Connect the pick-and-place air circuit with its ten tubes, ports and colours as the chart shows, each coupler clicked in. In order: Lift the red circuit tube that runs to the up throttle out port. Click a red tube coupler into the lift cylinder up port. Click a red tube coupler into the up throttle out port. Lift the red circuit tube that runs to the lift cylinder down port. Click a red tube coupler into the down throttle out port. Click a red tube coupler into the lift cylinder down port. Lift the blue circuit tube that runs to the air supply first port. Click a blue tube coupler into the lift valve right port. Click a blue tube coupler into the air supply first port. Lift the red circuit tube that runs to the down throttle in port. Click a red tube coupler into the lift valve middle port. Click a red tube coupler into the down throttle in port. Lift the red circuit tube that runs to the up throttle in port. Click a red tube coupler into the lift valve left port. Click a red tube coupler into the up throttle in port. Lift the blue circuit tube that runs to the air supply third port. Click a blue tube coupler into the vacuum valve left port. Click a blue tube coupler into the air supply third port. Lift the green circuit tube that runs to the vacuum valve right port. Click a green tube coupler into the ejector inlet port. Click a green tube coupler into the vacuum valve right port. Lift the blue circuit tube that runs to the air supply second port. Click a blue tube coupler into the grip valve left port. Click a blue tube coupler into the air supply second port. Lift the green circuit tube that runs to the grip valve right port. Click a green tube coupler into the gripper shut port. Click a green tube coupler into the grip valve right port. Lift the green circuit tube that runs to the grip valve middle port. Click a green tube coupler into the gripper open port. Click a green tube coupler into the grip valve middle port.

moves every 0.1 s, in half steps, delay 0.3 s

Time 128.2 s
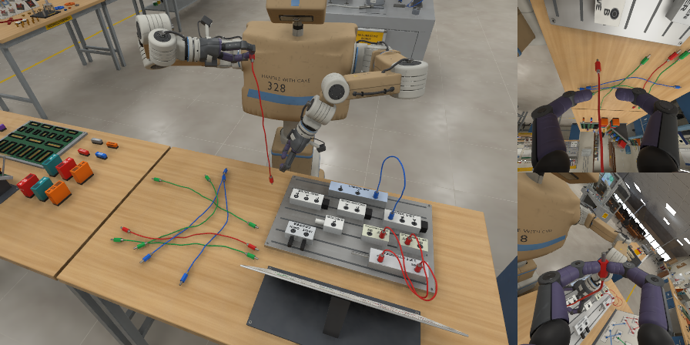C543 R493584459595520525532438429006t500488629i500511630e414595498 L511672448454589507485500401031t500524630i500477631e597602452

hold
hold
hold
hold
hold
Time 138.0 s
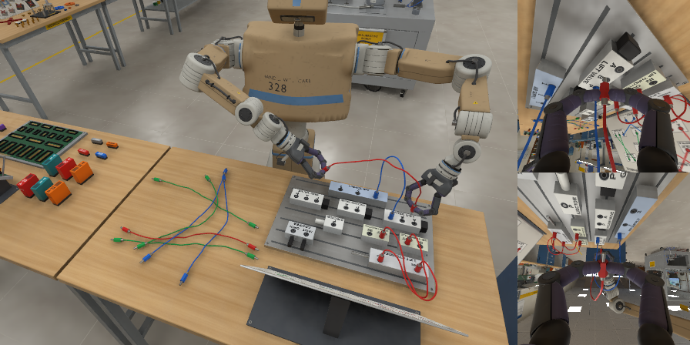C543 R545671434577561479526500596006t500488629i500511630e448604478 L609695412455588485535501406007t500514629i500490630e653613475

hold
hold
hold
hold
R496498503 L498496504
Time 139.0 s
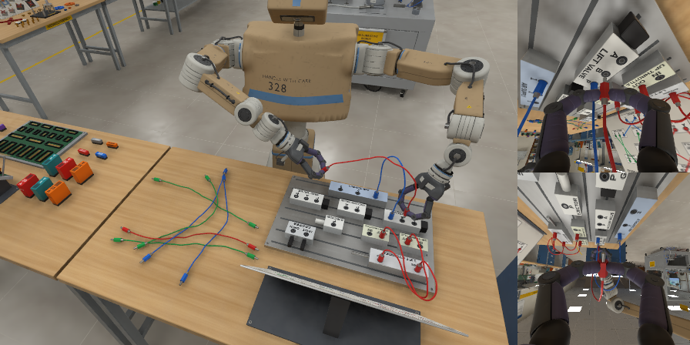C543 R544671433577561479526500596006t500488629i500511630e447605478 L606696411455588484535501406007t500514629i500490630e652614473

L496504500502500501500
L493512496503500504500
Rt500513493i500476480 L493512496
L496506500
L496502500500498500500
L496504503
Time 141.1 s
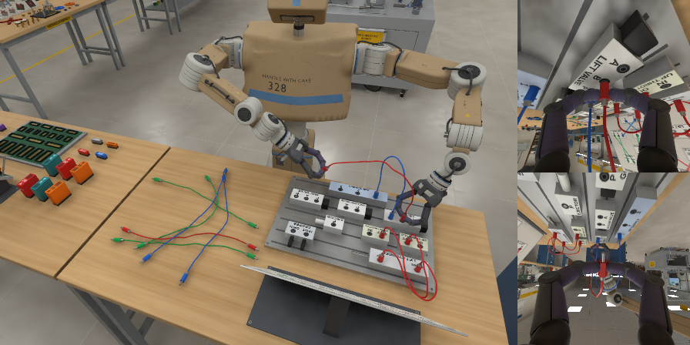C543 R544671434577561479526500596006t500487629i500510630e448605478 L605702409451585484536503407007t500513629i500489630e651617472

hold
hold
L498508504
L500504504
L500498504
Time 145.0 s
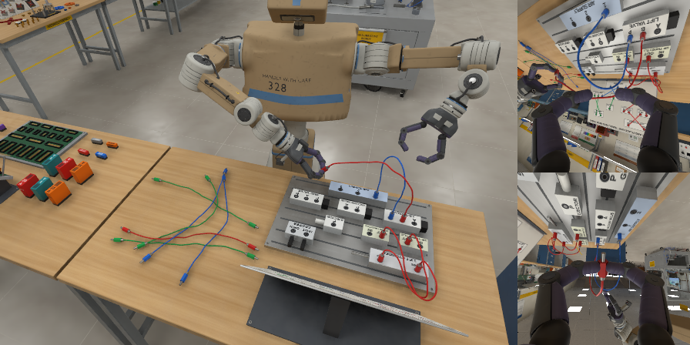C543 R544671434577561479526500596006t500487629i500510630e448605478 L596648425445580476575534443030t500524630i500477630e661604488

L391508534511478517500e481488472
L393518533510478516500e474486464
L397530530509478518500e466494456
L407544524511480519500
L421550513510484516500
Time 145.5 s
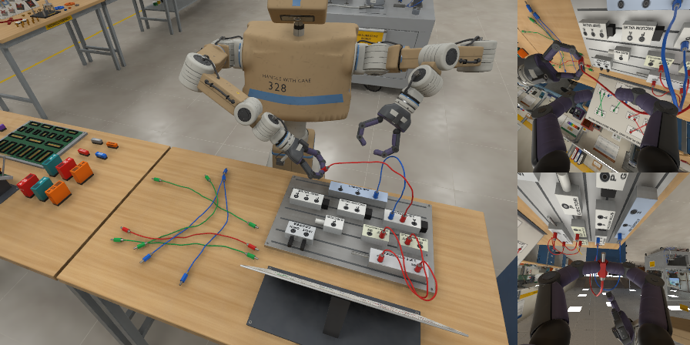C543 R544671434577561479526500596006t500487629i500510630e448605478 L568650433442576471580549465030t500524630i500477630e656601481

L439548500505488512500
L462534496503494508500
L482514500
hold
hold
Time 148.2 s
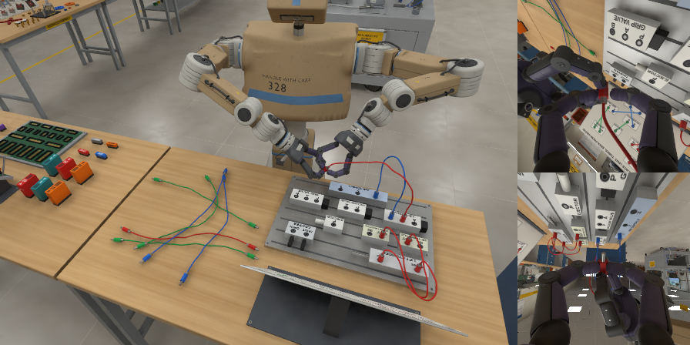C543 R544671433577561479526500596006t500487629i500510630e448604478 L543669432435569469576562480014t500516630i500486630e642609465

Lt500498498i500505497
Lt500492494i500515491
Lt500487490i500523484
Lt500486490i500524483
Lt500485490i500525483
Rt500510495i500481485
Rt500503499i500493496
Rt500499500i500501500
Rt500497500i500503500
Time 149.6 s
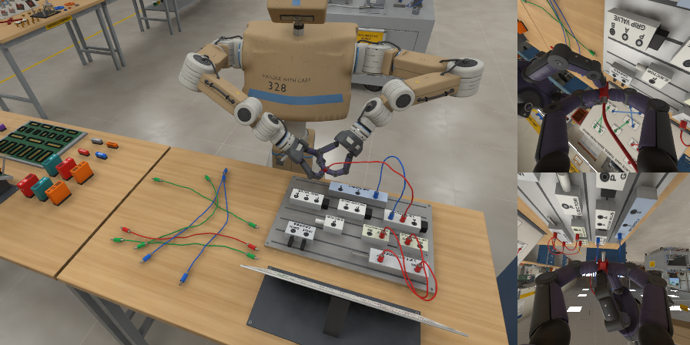C543 R544671433577561479526500596018t500481630i500516630e448604478 L543669432435569469576562480007t500513630i500489630e642609465

hold
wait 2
R495498504
R478504509
R457504514 L502496501500498500500
R435488518504504502500 L514490494505494496500
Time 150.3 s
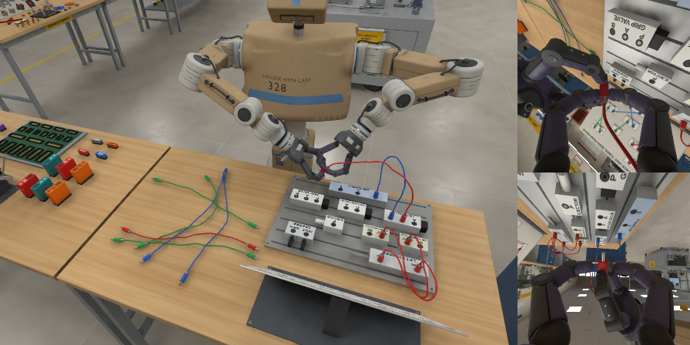C543 R544671434577561479526500596027t500478630i500521631e447604478 L543669432435569469576562480007t500513630i500489630e642609465

R420470520506508505500e443460527 L528486485511490488500e495470502
R409472520509512509500e444452534 L533508474520480479500e469462486
R400482520511516513500 L533534465525472468500
R394490518515516514500 L534548461525466464500
R394494518515516514500 L532550460522462462500
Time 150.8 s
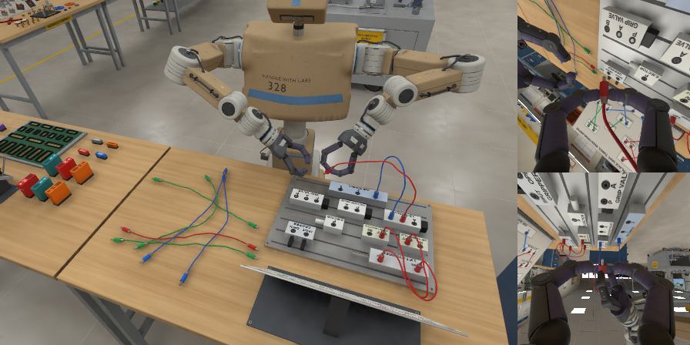C543 R527668438573564477532498595027t500478630i500521631e434598484 L549669429443576469582557491007t500513630i500489630e640604465

R396496519512516515500 L533552463517460459500
R396498519512516515500 L533552463511460461500
R394498518515518514500e451492542 L536550460505456460500
R394500518515518514500e453496543 L540546457500454462500
R394500518512518515500e457504541 L544536453492454462500
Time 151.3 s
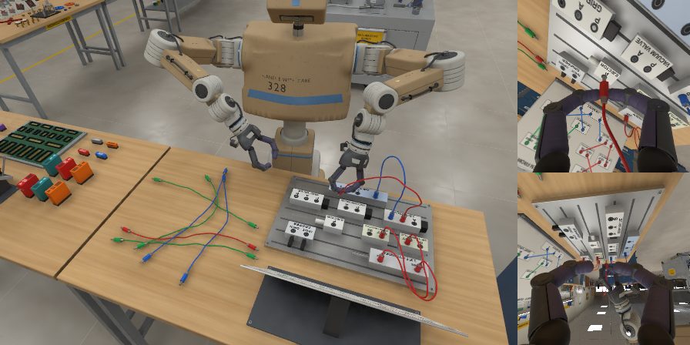C543 R499667442561575474547492588027t500478630i500521631e418591497 L558684417483595473592525529007t500513630i500489630e618600455

R397502517514518516500 L547528452487456464500
R397502517514516516500 L549522453482460469500
R397502517514516516500e472506533 L545518456481466475500
R398502515513518514500e476508528 L539512464487480486500
R395502516515518514500e478510525 L532510474494492495500
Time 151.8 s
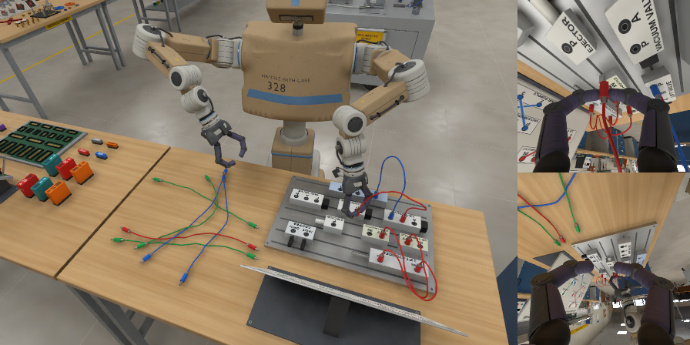C543 R470668447547585475562488578027t500478630i500521631e407591509 L571693404525592469577501564007t500513630i500489630e594605451

R400502516514518516500e486506518 L520504488
R400504516514518516500e491504513 L508502497
R398504515514518516500e491508509
R400504516514518516500
R397504517514518516500
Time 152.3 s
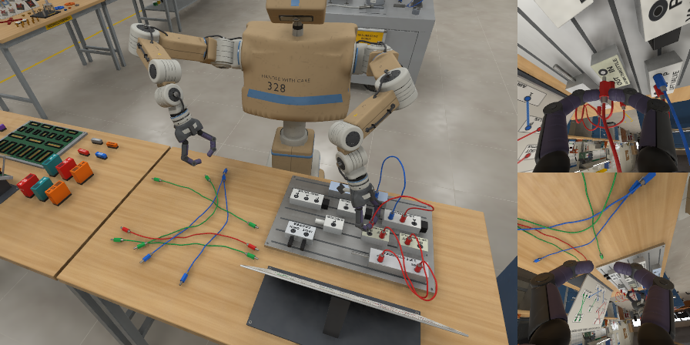C543 R442670451533592479575488565027t500478630i500521631e400593517 L578696398533588467571500571007t500513630i500489630e591609451

R397504517512518515500
R400506516512518515500
R398506515514518516500
R398508515514518516500
R398508515512518515500
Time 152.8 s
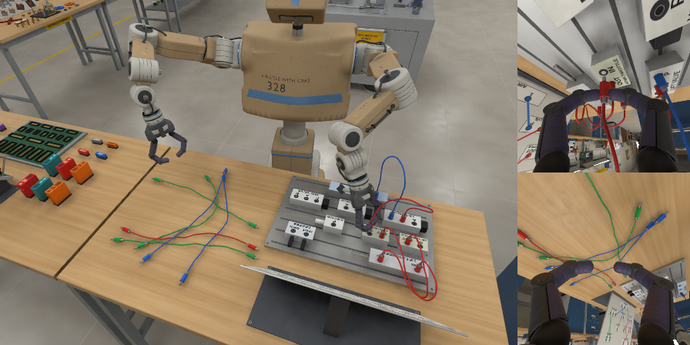C543 R414672455519597487585491551027t500478630i500521631e399594519 L577696398533588466571500570007t500513630i500489630e590609451

R400512516511518517500e522498462
R405516514511516517500
R423524510511514514500
R449532508506510510500
R475522505504504506500e505530478
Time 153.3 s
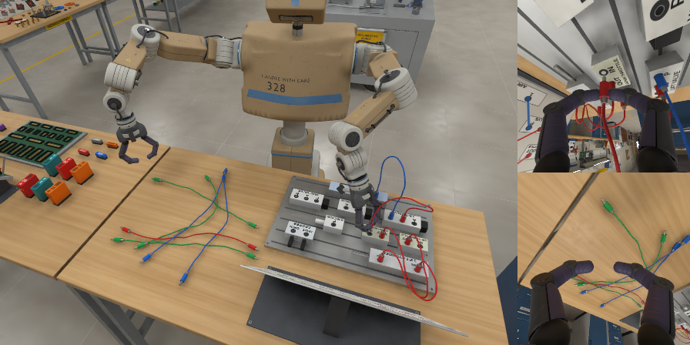C543 R387676459505600497593496536027t500478630i500521631e402594513 L577696398533588466571500570007t500513630i500489630e591609451

Re504520484
hold
hold
hold
hold
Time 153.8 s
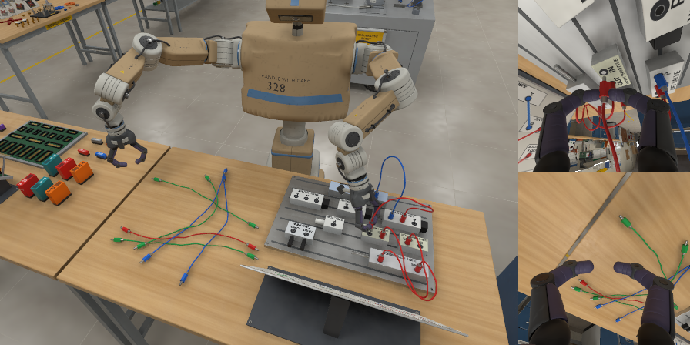C543 R379681460501600500595499532027t500478630i500521631e403599508 L577696398533588466571500570007t500513630i500489630e591609451

R505496503 L503498504
R507496504 L505498503
R507496504 L505498503
hold
hold
L504500502
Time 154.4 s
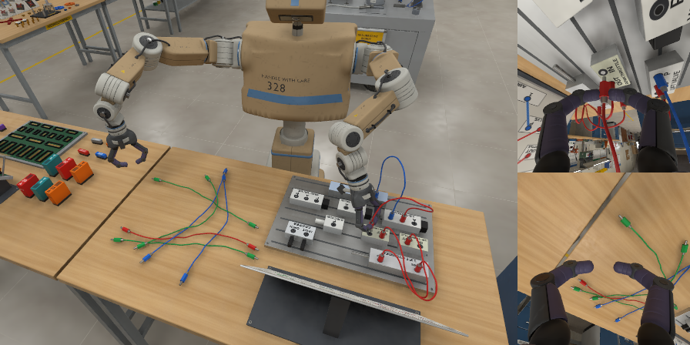C543 R380681460501600500595499532027t500478630i500521631e403599509 L578696398533588466571500570007t500513630i500489630e591609451

L504506500497500501500
L504512500496500503500
L504512500496500503500
L505508498
L504506500
L504506502
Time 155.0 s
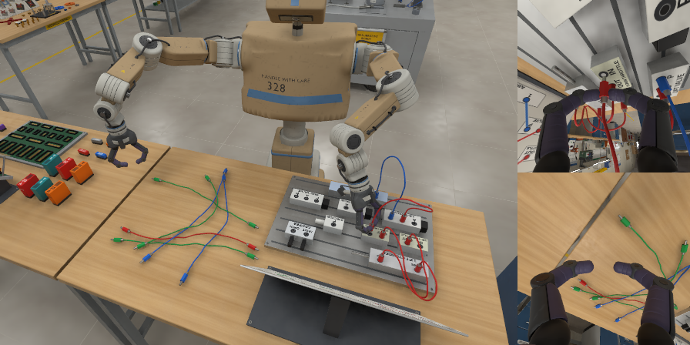C543 R380681460501600500595499532027t500478630i500521631e403599509 L578698397532588465571502570007t500513630i500489630e592611450

L504506502
L504506502
hold
L503504504
hold
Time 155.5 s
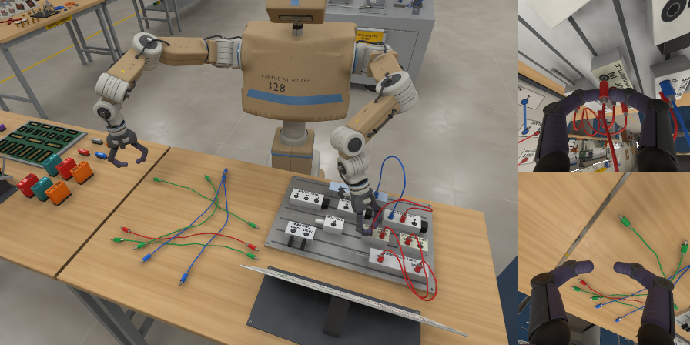C543 R380681460501600500595499532027t500478630i500521631e403599509 L578700397532588465571502570007t500513630i500489630e592612450

hold
hold
hold
Li500525481
hold
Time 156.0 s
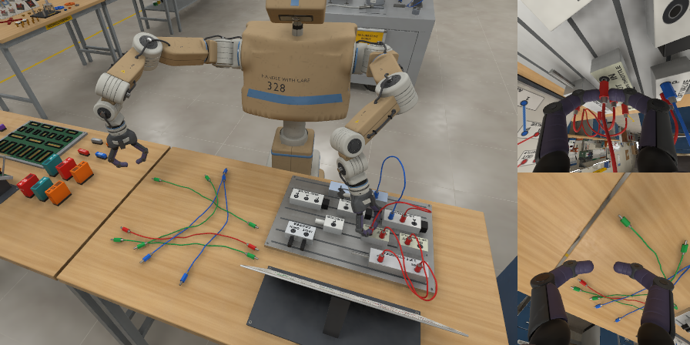C543 R380681460501600500595499532027t500478630i500521631e403599508 L578701397532588465571502570007t500513630i500489630e592612450

hold
L504506502
L504512502498500499500
L503516504
L504520502
L504520502
L504520502
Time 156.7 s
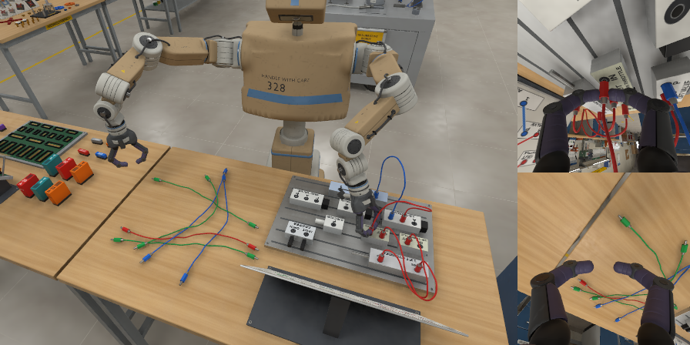C543 R380681460501600500595499532027t500478630i500521631e403599508 L578701397533587464571503570007t500513629i500489630e591613450

L504514502
Lt500484490i500524484
L503508504
L503502504
L503498504
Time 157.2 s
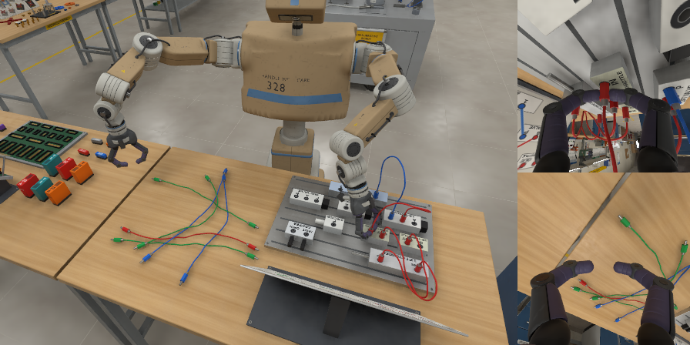C543 R380681460501600500595499532027t500478630i500521631e403599508 L578703396533587464571503571008t500514629i500489629e591615450

L502494505
hold
hold
hold
Li500525482
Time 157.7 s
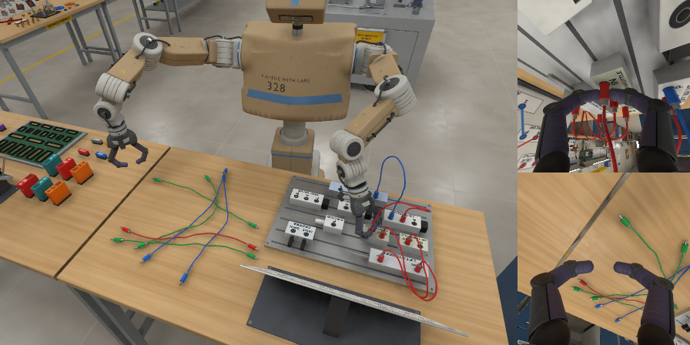C543 R380681460501600500595499532027t500478630i500521631e403599508 L578703397533587464571502570007t500513629i500489630e591614450

Lt500492495i500514492
Lt500501500i500501500
Lt500502500i500498500
Lt500504500i500496500
Lt500510500i500489500
L504498502i500488500
Lt500505500i500492500
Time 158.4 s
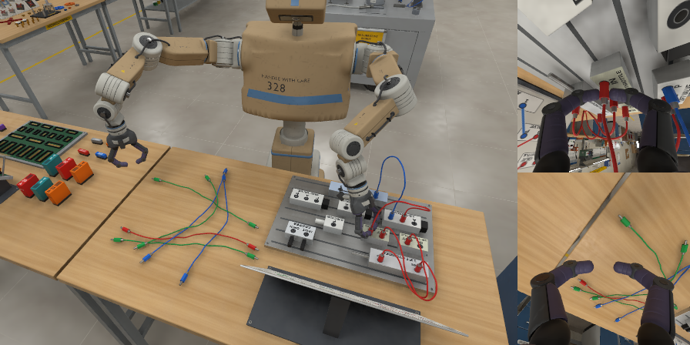C543 R380681460501600500595499532027t500478630i500521631e403599509 L578703397533587464571502570012t500516630i500487631e591614450

Li500497500
hold
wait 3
L497486510
L487466520e489474503
L478444529504508502500
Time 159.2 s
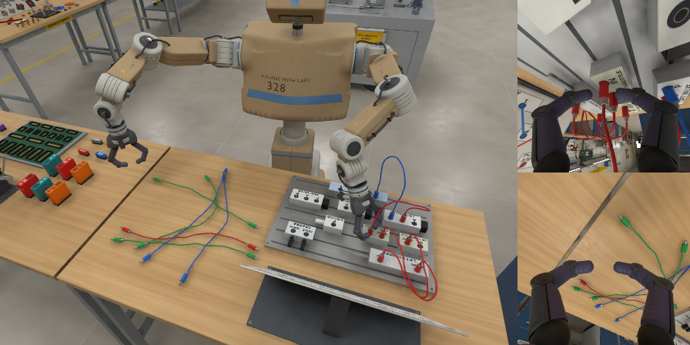C543 R380681460501600500595499532027t500478630i500521631e403599509 L578703397533587464571502570030t500524630i500477631e591614450

L471428535511522505500
L473424535517538506500
L473422535518550509500e542428519
L474422538517556511500e548426525
L475424539515558510500e552440526
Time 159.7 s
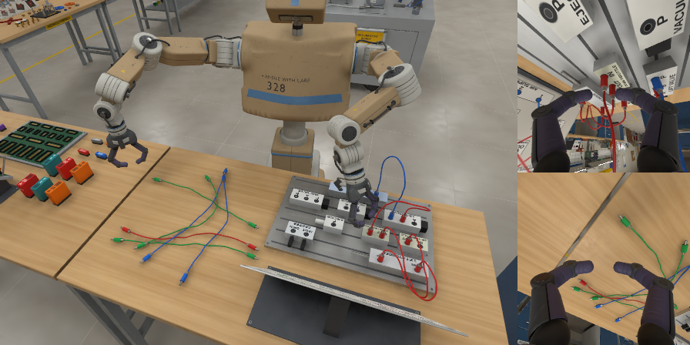C543 R380681460501600500595499532027t500478630i500521631e403599509 L573690403527590465578501562030t500524630i500477631e596602452

L476424537511562510500e554454526
L480428535506562510500e555462528
L485428533503560508500
L490428533498562508500
L492430534496562507500
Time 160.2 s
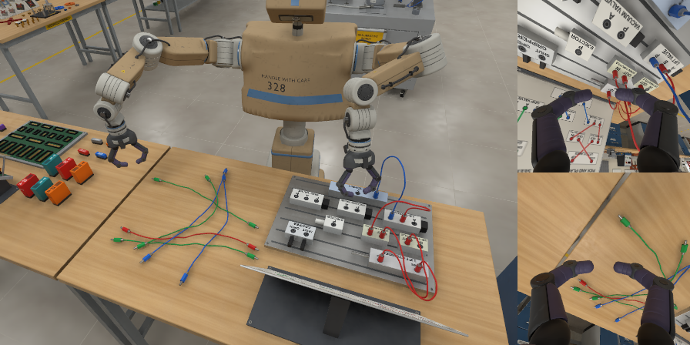C543 R380681460501600500595499532027t500478630i500521631e403599508 L565671412501595468599503514030t500524630i500477631e611585459

L492430534493562505500
L493434530489558503500
L493432530487560504500
L493440530485558503500
L493452530484552501500
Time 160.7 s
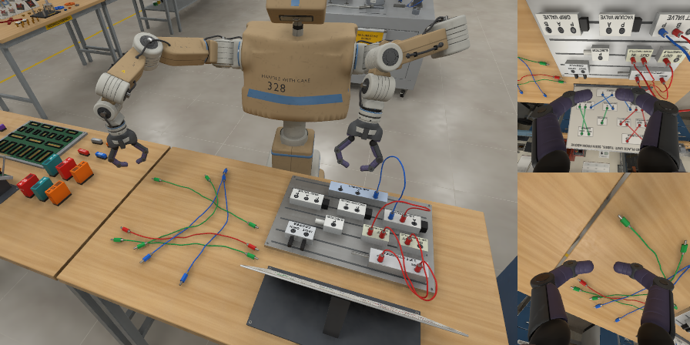C543 R380681460501600500595499532027t500478630i500521631e403599508 L561652421478593469591507459030t500524630i500477631e626579468

L496468525487540500500
hold
hold
L502500501500500500500
hold
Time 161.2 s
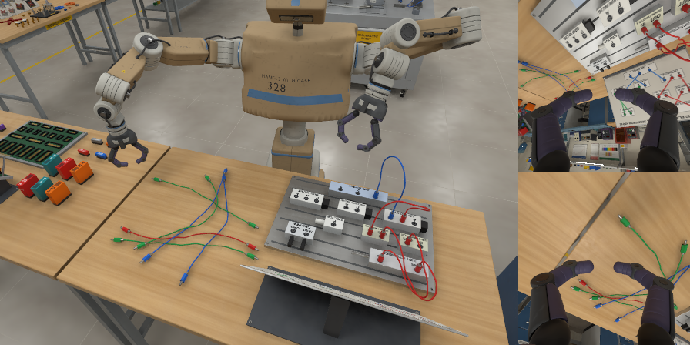C543 R380681460501600500595499532027t500478630i500521631e403599508 L559640428464588470563500423030t500524630i500477631e634578474

B500497504
B499487516
B499473532
B500460548
B501451558
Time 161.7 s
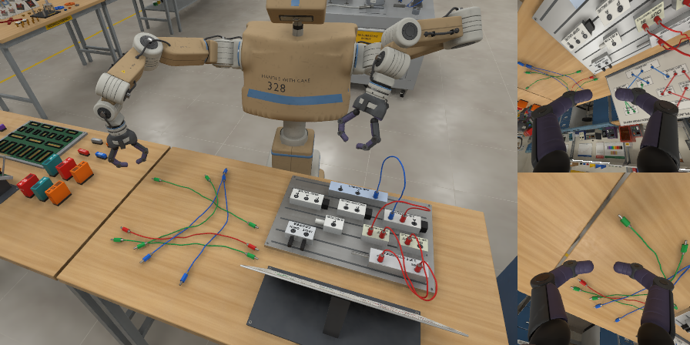C543 R380681459501600500594499533027t500478630i500521631e402599506 L560640428464588470564500423030t500524630i500477631e633578476

B501445566
B501445566
B501448563
B500456553
B499467539
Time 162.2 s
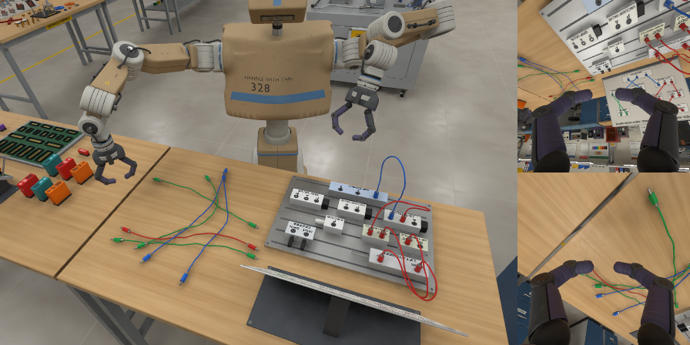C543 R375681434501600500586499551027t500478630i500521631e387599482 L557640439471588463578500437030t500524630i500477631e619579503

B499480523
hold
hold
hold
hold
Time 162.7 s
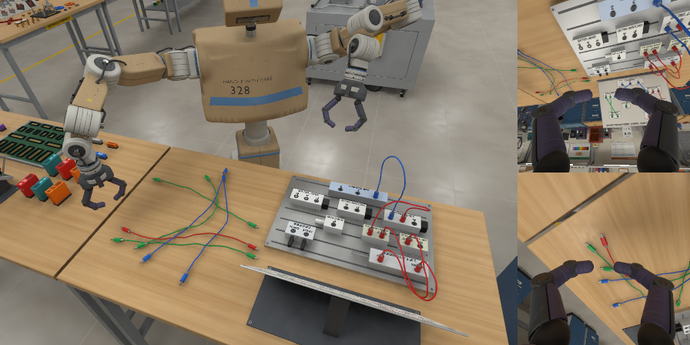C543 R375681415501600501577499564027t500478630i500521631e381599468 L554640447476588459586500450030t500524630i500477631e609579517

hold
L499496502
hold
hold
hold
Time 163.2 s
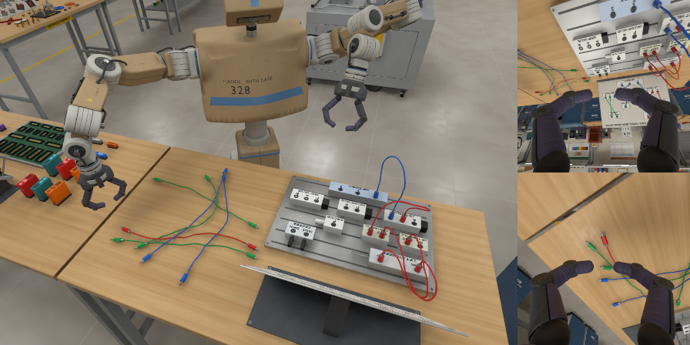C543 R375681415501600500577499564027t500478630i500521631e381599468 L554640447476588460586500450030t500524630i500477631e608578517

hold
R503524504
R502552505500502500500
R500564504
R500564504497502501500
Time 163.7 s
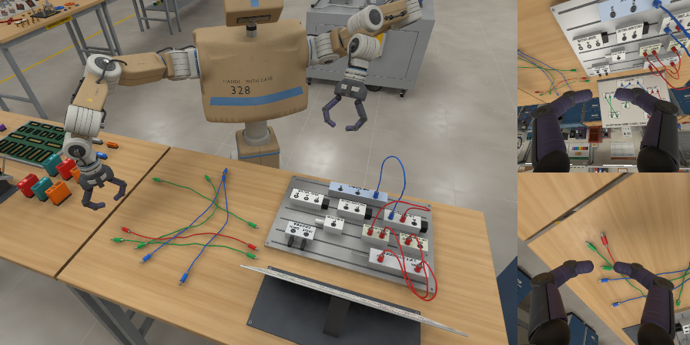C543 R376683415501600500577499564027t500478630i500521631e380600468 L555640447476588460586500449030t500524630i500477631e608578517

R502562505497502501500e496550494
R502562505498504499500e499552493
R502564505e503548490
R503562504499502502500e510546489
R501554503e513546493
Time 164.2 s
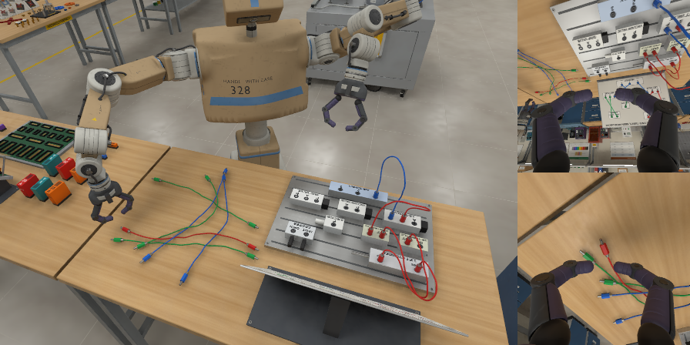C543 R376701415501600500579499562027t500478630i500521631e378612467 L555640447476588460586500449030t500524630i500477631e608578517

R501542503e512534495
R501528503e511520497
R503520504e510520494
R501512503e509514496
R501508503
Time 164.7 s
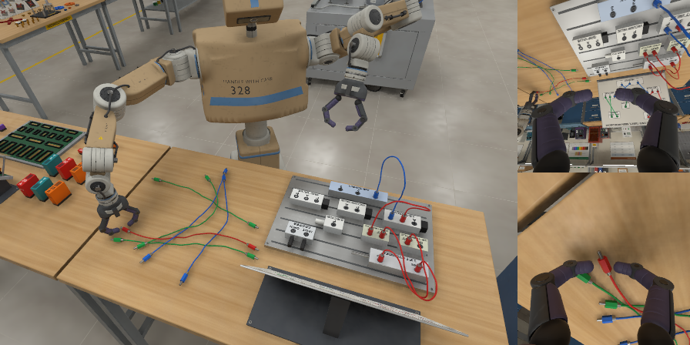C543 R376715415500600500579500561027t500478630i500521631e380621465 L555640447476588460586500449030t500524630i500477631e608578517

hold
Rt500501501i500500501
hold
hold
Rt500505501i500496501
R501500503
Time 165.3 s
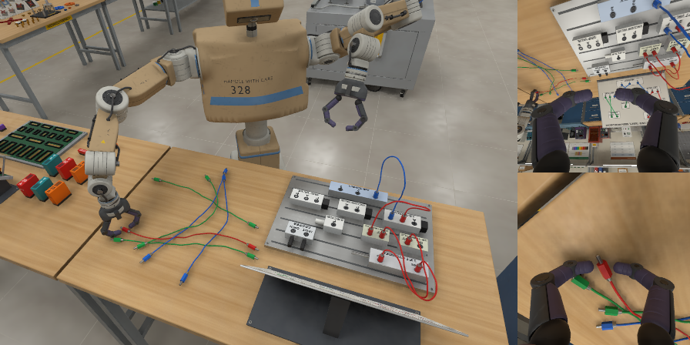C543 R376717415500600500579500561026t500479629i500521630e381622465 L555640447476588460586500449030t500524630i500477631e608578516

Ri500496501
Rt500502500i500496500
R502500505t500502500i500496500
Rt500502500i500496500
Rt500500499i500497499
Rt500507496i500488494
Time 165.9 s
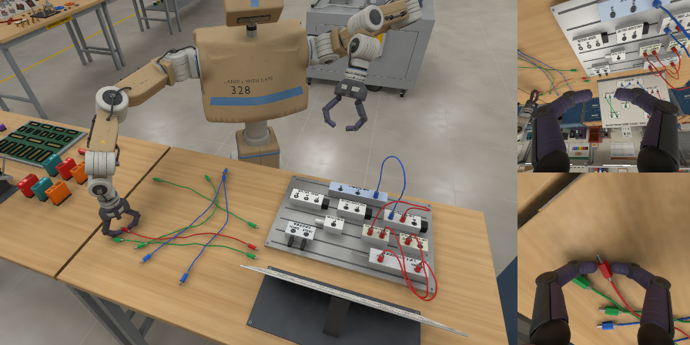C543 R376717415500600500579500561016t500484629i500516630e380622465 L555640447476588460586500449030t500524630i500477631e608578516

R500492504t500513492i500480487
R501482503t500514492i500479486
R501476503t500514493i500479488
R501474503i500479487
R502466505t500514492i500478486
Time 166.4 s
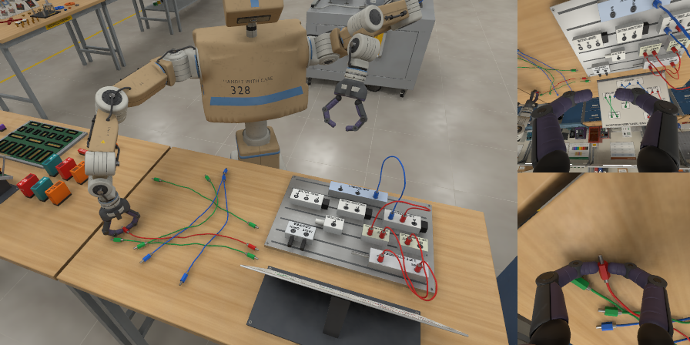C543 R376716415500600500579500561008t500487628i500511628e380622465 L555640447476588460586500449030t500524630i500477631e608578517

R503460504t500514491
R503472504
hold
hold
hold
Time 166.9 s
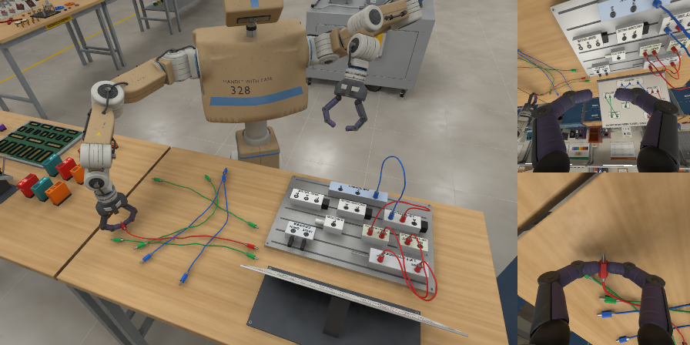C543 R376709415500600500579500561007t500488629i500511630e378617466 L555640447476588460586500449030t500524630i500477631e608578517

R501472503 L487494504500504500500
R501446503499502497500 L470492505501510498500
R500430504498512490500 L450508506500520496500
R499422506496524482500 L432528506501530494500
R500422504496534473500 L423542505503536495500
